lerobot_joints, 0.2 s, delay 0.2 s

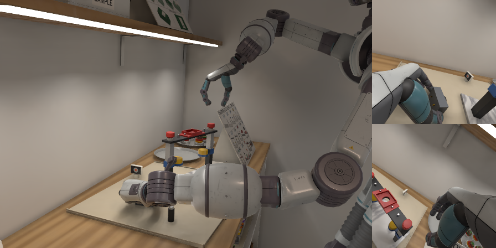R joints 125 29 -114 121 62 -71 99, 617 17 1142, 0 0 -100, 100 -1 0, 44, tips 21 26 153, 34 90 155, 9 90 155. L joints 33 42 -7 64 98 -57 -10, 740 462 856, 6 -78 -62, -100 -7 -1, 34, tips 21 -20 153, 22 -95 155, 9 -53 90. Torso joints 544. Base. Camera 303 1468 1327, 28 -94 -19, -95 -30 5
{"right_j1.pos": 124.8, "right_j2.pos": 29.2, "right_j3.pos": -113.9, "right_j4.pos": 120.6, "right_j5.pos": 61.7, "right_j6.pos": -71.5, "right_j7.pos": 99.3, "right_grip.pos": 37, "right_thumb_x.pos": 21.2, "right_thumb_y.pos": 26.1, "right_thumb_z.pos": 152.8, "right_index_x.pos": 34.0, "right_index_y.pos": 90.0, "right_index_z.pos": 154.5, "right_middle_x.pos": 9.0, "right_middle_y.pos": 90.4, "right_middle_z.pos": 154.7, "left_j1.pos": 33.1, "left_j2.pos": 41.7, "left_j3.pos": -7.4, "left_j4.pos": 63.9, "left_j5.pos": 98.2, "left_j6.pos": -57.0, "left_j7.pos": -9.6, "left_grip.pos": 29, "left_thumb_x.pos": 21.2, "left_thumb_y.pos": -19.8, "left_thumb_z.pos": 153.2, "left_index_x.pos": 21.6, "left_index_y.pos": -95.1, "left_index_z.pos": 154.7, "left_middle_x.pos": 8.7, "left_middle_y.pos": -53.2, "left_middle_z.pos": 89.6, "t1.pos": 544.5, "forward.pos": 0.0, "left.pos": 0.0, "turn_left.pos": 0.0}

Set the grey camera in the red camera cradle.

{"right_j1.pos": 124.7, "right_j2.pos": 29.2, "right_j3.pos": -113.9, "right_j4.pos": 120.5, "right_j5.pos": 61.7, "right_j6.pos": -71.4, "right_j7.pos": 99.3, "right_grip.pos": 37, "right_thumb_x.pos": 21.5, "right_thumb_y.pos": 26.2, "right_thumb_z.pos": 152.8, "right_index_x.pos": 34.1, "right_index_y.pos": 90.1, "right_index_z.pos": 154.5, "right_middle_x.pos": 9.0, "right_middle_y.pos": 90.6, "right_middle_z.pos": 154.8, "left_j1.pos": 33.0, "left_j2.pos": 43.0, "left_j3.pos": -7.2, "left_j4.pos": 66.9, "left_j5.pos": 97.7, "left_j6.pos": -57.3, "left_j7.pos": -6.4, "left_grip.pos": 16, "left_thumb_x.pos": 22.2, "left_thumb_y.pos": -34.8, "left_thumb_z.pos": 151.3, "left_index_x.pos": 23.6, "left_index_y.pos": -80.1, "left_index_z.pos": 152.7, "left_middle_x.pos": 8.7, "left_middle_y.pos": -53.6, "left_middle_z.pos": 83.1, "t1.pos": 544.6, "forward.pos": -0.1, "left.pos": 0.0, "turn_left.pos": 0.0}
